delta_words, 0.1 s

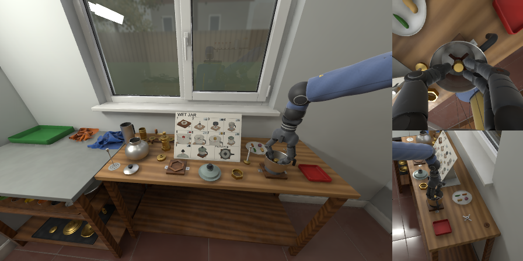R 432 476 541, 0 100 0, 62 0 -78, 27, tips 0 -25 177, 15 24 178, -15 24 178. Base. Camera 577, 0 49 87, 100 0 0

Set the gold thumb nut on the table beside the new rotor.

R right 1 down 1 cw 24 open 1t500500500i500499500m500500500 B500500500
